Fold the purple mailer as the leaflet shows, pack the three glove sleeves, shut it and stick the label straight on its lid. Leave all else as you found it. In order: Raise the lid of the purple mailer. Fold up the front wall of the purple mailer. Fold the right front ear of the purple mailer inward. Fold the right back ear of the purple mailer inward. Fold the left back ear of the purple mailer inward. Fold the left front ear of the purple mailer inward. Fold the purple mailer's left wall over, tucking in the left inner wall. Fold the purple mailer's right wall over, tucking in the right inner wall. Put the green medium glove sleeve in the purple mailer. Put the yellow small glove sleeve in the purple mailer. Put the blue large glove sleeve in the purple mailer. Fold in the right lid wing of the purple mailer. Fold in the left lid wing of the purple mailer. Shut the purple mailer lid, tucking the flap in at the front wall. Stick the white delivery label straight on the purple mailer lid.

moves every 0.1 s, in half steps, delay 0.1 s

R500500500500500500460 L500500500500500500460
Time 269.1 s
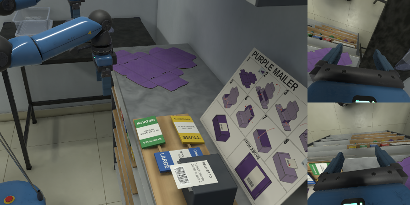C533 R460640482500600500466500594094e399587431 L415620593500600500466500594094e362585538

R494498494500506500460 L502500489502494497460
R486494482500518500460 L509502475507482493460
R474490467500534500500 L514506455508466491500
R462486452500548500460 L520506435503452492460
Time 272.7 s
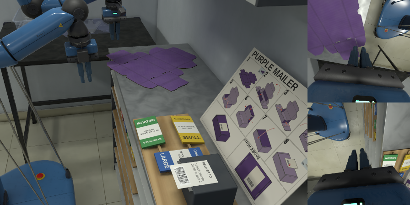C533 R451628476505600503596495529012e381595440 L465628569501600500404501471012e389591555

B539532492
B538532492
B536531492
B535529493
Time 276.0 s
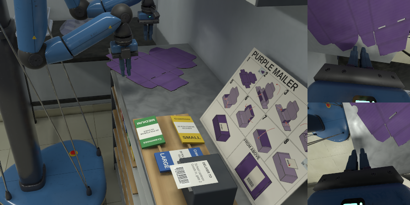C533 R478643512505600503597495524012e405610480 L497643604501600500403501476012e421606594

E457511
hold
hold
hold
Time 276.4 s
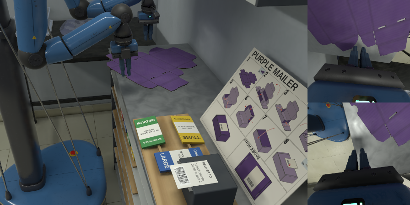C533 R478643512505600503597495524012e405610480 L497643604501600500403501476012e421606594

hold
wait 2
R516504502500492500500 L488506501500490500500
R534510505500484502500 L474514501500478500500
R556516507498474502500 L458522502500462500500
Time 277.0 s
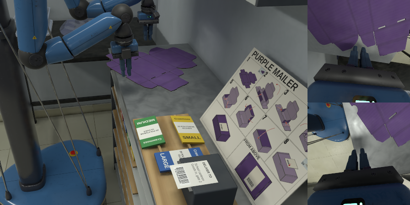C533 R479643512505600503596495526012e407610480 L496643604501600500404501473012e420606594

R576520507496464502500 L445528503500452500500
R586522508498458504500 L441534504500450502500
R587524511498458504500 L445538505500452502500
R581526510498462502500 L464544502500466500500
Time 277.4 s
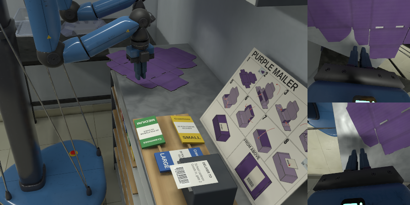C533 R496648514501600502585498553012e425610488 L484650605500600500420500440012e405610592

R568530507498468502500 L482548500500484500500
R542536504498480500500 L492540499500494500500
R518542502500490500500 L498528500
R502536500 L498514500
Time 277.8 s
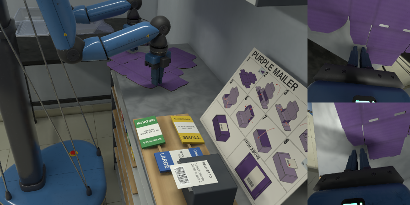C533 R509656516499600500572500569012e434609491 L480659605500600500428500430012e402610591

R496524500500502498500 L500502500500502500500
R490512501500506498500 L506502497500506500500
R481504504500512500500 L517502494500512500500
R462502498500522500500 L532500499500522500500
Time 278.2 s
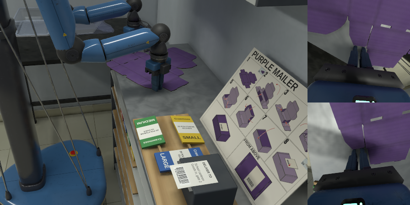C533 R508660516500600500574500568012e432609490 L481660605500600500426500432012e403610592

R446500495500530500500 L546502501498532500500
R432502495502538500500 L557502498498538500500
R428502499502542500500 L561502494498542498500
R431502503502540502500 L557502490498542500500
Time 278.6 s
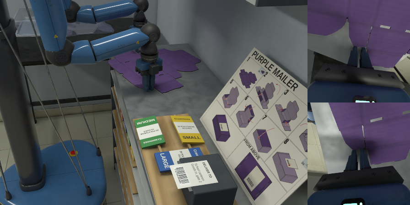C533 R496660513501600499588500548012e419611486 L491660606500600501413500451013e414608593

R437502508502536502500 L552502487498538500500
R455502508502526500500 L540502486496528500500
R471498507504516500500 L525500488496518500500
R483482504504510500500 L515486495498510500500
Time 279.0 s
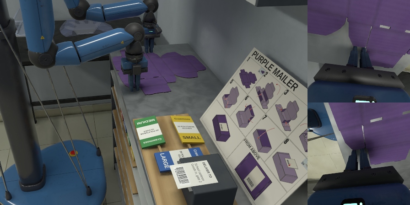C533 R484660514500600499596500527013e411610482 L500660605500600500404500473012e422605594

R489464507502504500540 L512470499498504500540
R484468537500502500540 L529468495498494500540
R481484570500502500540 L551478489500486502540
R480494597500502500540 L574490481500480504540
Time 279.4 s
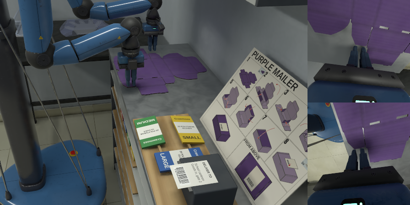C533 R481655519500600500597500524012e412610482 L506655604500600500404500472025e429603594

R481500607502502500540 L589498475498476504540
R479502610502502500540 L591500473498474504534
R479502612502502500540 L581500472498476504500
R477502610502500498534 L558504480500482502500
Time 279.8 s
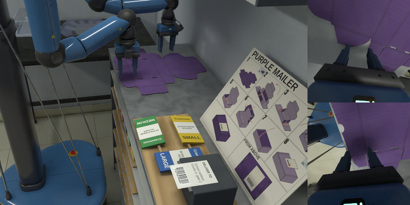C533 R476655542501600500597500522065e421610488 L524655598496600498411495455060e449590594

R478502604500500498500 L535508487500488500500
R482506579500502500500 L515506493
R489510551 L504502498
R495508526
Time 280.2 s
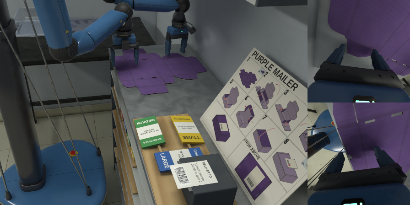C533 R472656560501600499598499522092e426610496 L531656596495600497414495449080e455585593

L500500500
hold
hold
R502508500502498500500 L500508504500498500500
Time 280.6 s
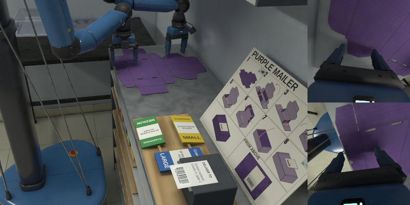C533 R472657564501600500598499522092e427609498 L531656596495600497414495449080e455585593

R502518500500496500500 L499516506500496500500
R502522498 L500518504
R502518500 L500516502
R500514498 L500510500
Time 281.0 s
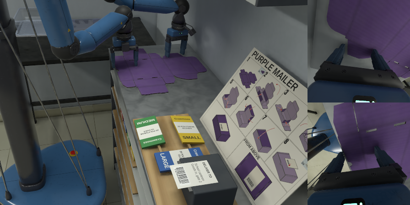C533 R472660564501600500597499523091e427609498 L531660597496600497415495447080e456584594

R498512498
hold
hold
L496506498
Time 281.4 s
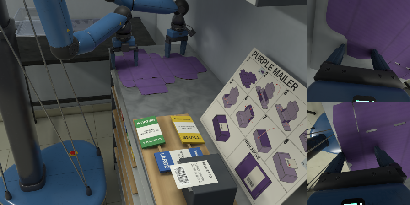C533 R472660564503600501597497523092e426609498 L531660597496600498415496447080e456585594

L492504495
L489504493
L487504491
R500510498 L487502491
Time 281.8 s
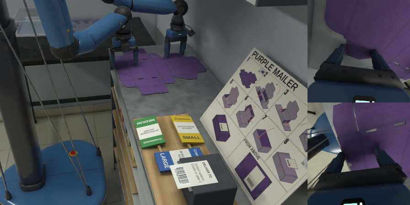C533 R472660564503600501597497523092e426609498 L530660596497600498415496447081e454586593

L487502493
L487498493490500499500
L487494493480500494500
L489494493471500489500
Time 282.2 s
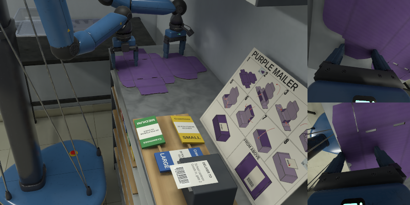C533 R472660564503600500597497523090e426609498 L529659595499600496416497446082e451589593

L489494493461500486500
R500510500 L490494495455498484500
L490494495453498483500
L493492493453498483500
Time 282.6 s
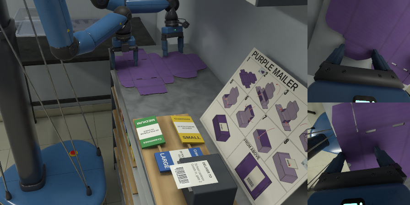C533 R472660563503600500597497524091e426609497 L529657595514593467416493446082e442595600

L493490493453498485500
L492486495453498487500
L490482495453498487500
L488468495455500492500
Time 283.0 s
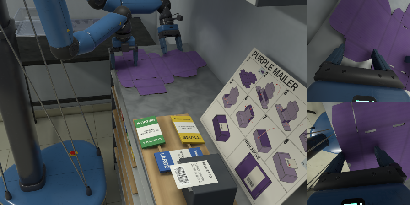C533 R472660563503600500597497524092e426609497 L529654594526574438416486448081e439596606

L484452496460504498500
L476438498472510503500
L468430497481516508500
L457438492476518516500
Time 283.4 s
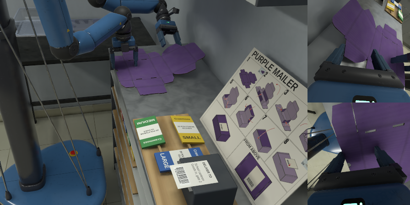C533 R472660563503600500597497524092e426609498 L525642594524556421414476456081e438595610

L447454485468520521484
L442478474464522515500
L441498468468524503467
L443520464475524493500
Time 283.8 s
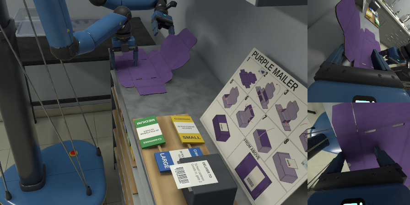C533 R472660563503600500597497523092e426609498 L514633590508539408412460476069e439595611

L452532461481522486500
L455542465490518483500
L459550472496512480500
L464556478505504474500
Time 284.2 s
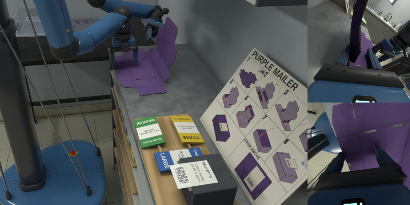C533 R472660564503600500597497523092e426609498 L504640583498528404405469493048e436597609

L470558483515496469500
L475554489525488466500
L480544498529486467500
L488534503526490476500
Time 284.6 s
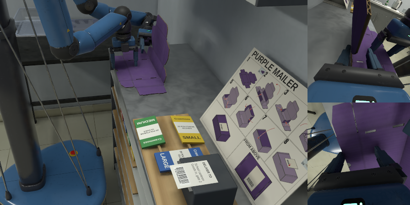C533 R472660564503600500597497523092e426609498 L498651580512538408401495485048e419605602

L493532505519494490500
L500530504511498495500
L500530502
L500522500
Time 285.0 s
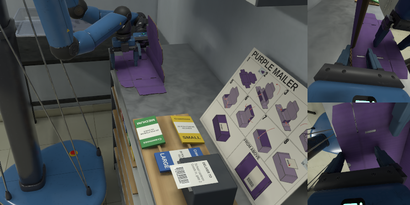C533 R472660564503600500597497523092e426609498 L497656581520546414402506481048e416607601

hold
hold
R498506498500502500500
R496502496
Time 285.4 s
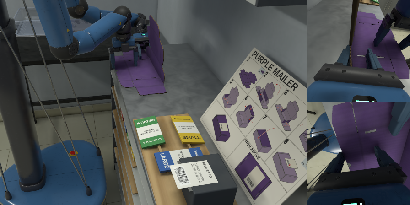C533 R472660564503600501597497523092e426609497 L497656581519545413402505481048e417606601

R502500498500502500500
R508500501
R514500503500502498500
R516498504
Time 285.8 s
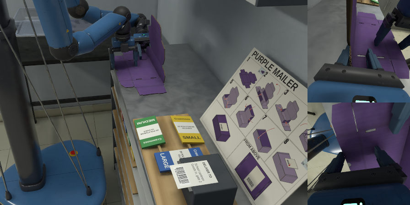C533 R472660563503600501597497522092e426609497 L497656581519545413402504481048e417606601

R516496504504500498500
R514494505510500499500
R512494505522500498500
R511492507533500495500
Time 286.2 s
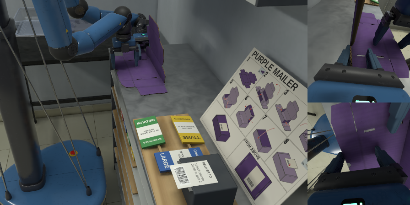C533 R473659563503600505597496522093e424610494 L497656581519545413402505481048e417606601

R511488507539498492500
R511484507539498490500 L498520498
R511484507537498488500
R511482509536496483500
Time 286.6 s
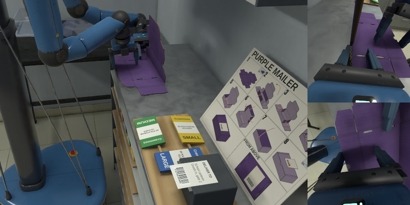C533 R473657563506595532597486522093e416611484 L497656581519545413402504481048e417606601

R509476509534496477500
R509468507533496475500
R507460507529494473500
R509456509523492472500
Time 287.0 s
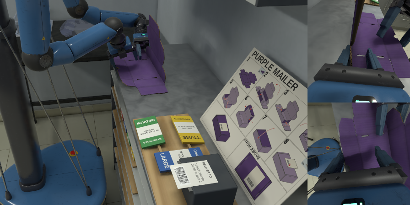C533 R473652564518582554592467521093e407609474 L497656581519545413402504481048e417606601

R523458512513494487500
R539464516503496506460
R547484517495498530460
R547506515491500549460
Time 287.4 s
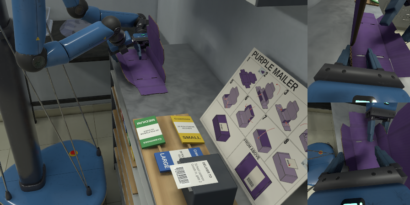C533 R477645565517578560590463523092e411610480 L497656581519545413402505481048e417606601

R541514510491502553460
R534516505491500545460
R530524503497500526472
R528530503501500508500
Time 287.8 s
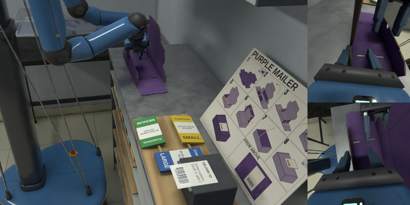C533 R484648567487583555597499525038e427610491 L497656581519545413402504481048e417606601

R522530502
R516530502500500500500
hold
hold
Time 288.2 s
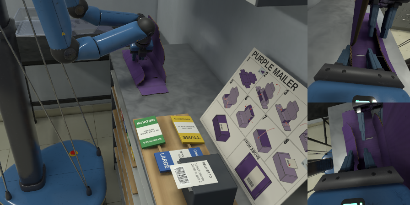C533 R487651568485581557597501525031e429609492 L496656581519545413402505481048e417606601

R508524499
hold
hold
hold
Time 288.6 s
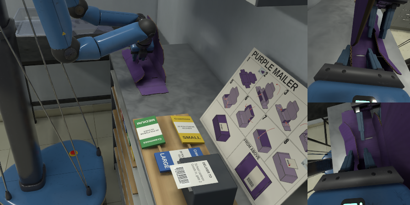C533 R487652568485581557597501525031e429610492 L496656581519545413402505481048e417606601

hold
hold
hold
R504518498
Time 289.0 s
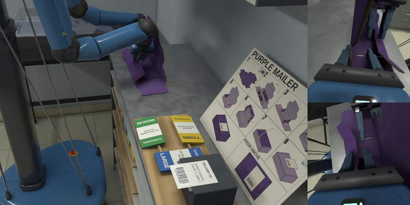C533 R487652568485581557597501524031e429610492 L497656581519545413402505481048e417606601

hold
hold
hold
hold
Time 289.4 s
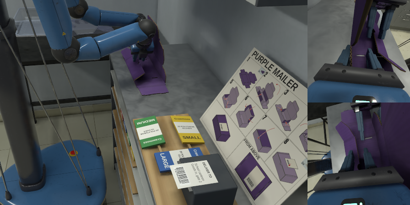C533 R487652568485581557597501524031e429610492 L497656581519545413402505481048e417606601

hold
hold
hold
hold
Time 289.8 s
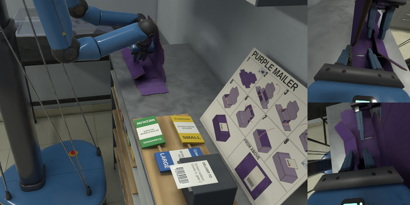C533 R487652568485581557597500524030e429610492 L497656581519545413402505481048e417606601

hold
hold
hold
hold
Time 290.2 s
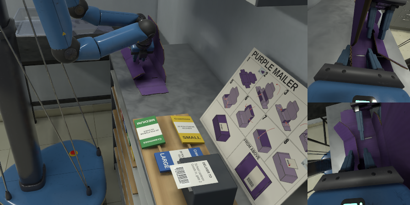C533 R488653568486581557597500524030e429610492 L497656581519545413402505481048e417606601

hold
hold
hold
hold
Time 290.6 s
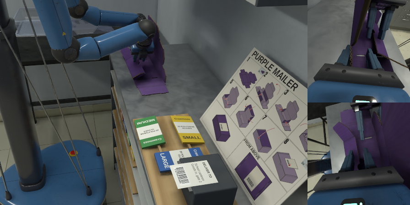C533 R488653568486581557597500524030e429610492 L497656581519545413402505481048e417606601

hold
hold
hold
hold
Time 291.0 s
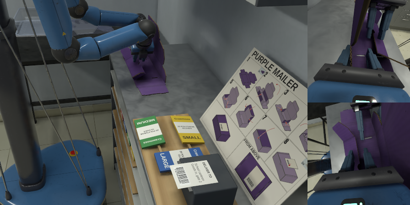C533 R488653568486581557597500524030e429610492 L497656581519545413402505481048e417606601

hold
hold
hold
hold
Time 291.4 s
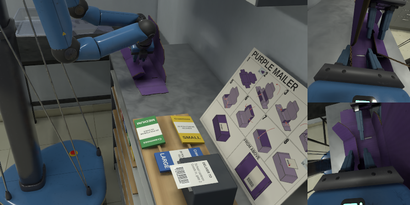C533 R488653568486581557597500524030e429610492 L497656581519545413402505481048e417606601

hold
R501494486502500500506
R499472474508498503500
R498450462514496503500
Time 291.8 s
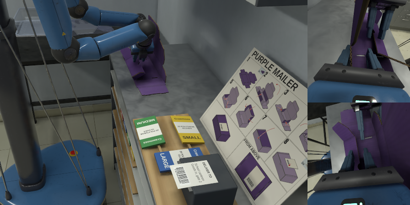C533 R487651566485580558597500524030e428610491 L497656581519545413402504481048e417607601

R491440447516496504500
R477456427516498504500
R460480412516498504500
R453494405514498503500
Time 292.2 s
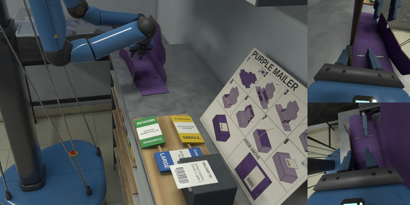C533 R484641552482573567597500526036e418611485 L497656581519545413402504481048e417607601

R451498403512498505500
R450502401512498505500
R453506403512500503500
R460520420516504502500
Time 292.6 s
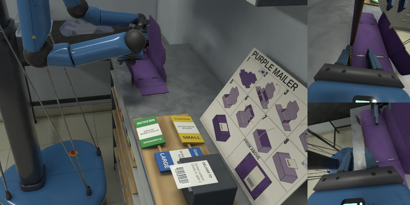C533 R474640533480566572596500526036e407610484 L497656581519545413402504481048e417606601

R472536439520506502500
R485554464526502505500
R504562484527498509500
R532544497527498509500
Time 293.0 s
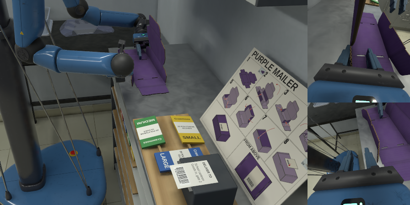C533 R468649519481551584597498523036e404609489 L497656581519545413402504481048e417606601

R556518506523498508500
R565504514519496508500
R564502522517494508500
R553502537512496505500
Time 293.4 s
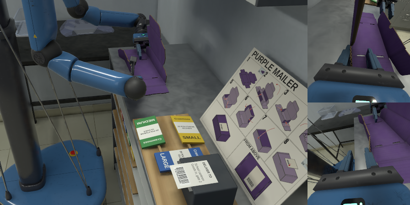C533 R477653521477535591597499525036e416611485 L497656581519545413402504481048e417606601

R537500550506500503500
R512500559
R494500564
R486500559 L498520498506500499500
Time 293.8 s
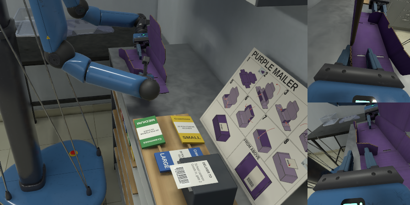C533 R484653532474529592596500527036e424610485 L497656581519545413402504481048e417606601

R487502547500500500476
R493502525
R499500510
hold
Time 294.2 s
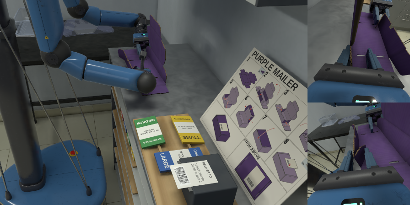C533 R482653540474529592596500527036e422610485 L497656581519545413402504481048e417606601

hold
hold
R502502500
hold
hold
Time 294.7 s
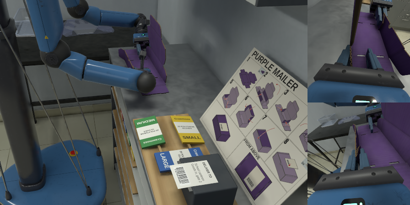C533 R482653540474529592596500527012e422610485 L497656581519545413402504481048e417606601

hold
hold
R504502500
hold
R504502502
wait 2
